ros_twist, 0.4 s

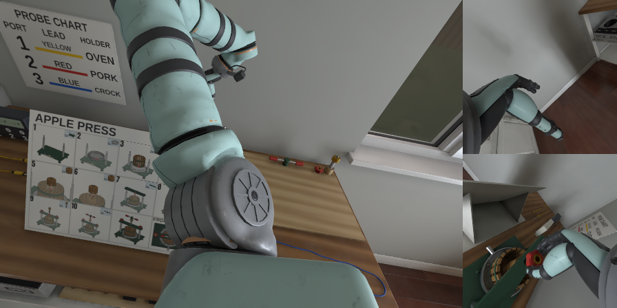R 187 -641 1067, -1 0 -100, 99 13 -1, 29, tips 12 17 104, 18 58 106, 3 59 105. L 396 396 1072, 0 0 -100, -100 0 0, 81, tips 13 10 103, 18 -89 104, 3 -89 105. Base. Head -85 38. Camera 86 -86 1344, -3 -79 -62, -98 -9 17

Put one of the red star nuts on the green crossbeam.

right_twist: {linear: {x: 0.236, y: -0.025, z: -0.009}, angular: {x: -0.01, y: 0.00, z: 0.66}}
right_gripper: {position: 0.014}
right_thumb: {thumb_x: 0.000, thumb_y: 0.000, thumb_z: 0.000}
right_index: {index_x: 0.000, index_y: 0.000, index_z: 0.000}
right_middle: {middle_x: 0.000, middle_y: 0.000, middle_z: 0.000}
left_twist: {linear: {x: 0.000, y: 0.000, z: 0.000}, angular: {x: 0.00, y: 0.00, z: 0.00}}
left_gripper: {position: 0.081}
left_thumb: {thumb_x: 0.000, thumb_y: 0.000, thumb_z: 0.000}
left_index: {index_x: 0.000, index_y: 0.000, index_z: 0.000}
left_middle: {middle_x: 0.000, middle_y: 0.000, middle_z: 0.000}
cmd_vel: {linear: {x: 0.000, y: 0.000}, angular: {z: 0.000}}
head: {pan: 0.00, tilt: 0.00}
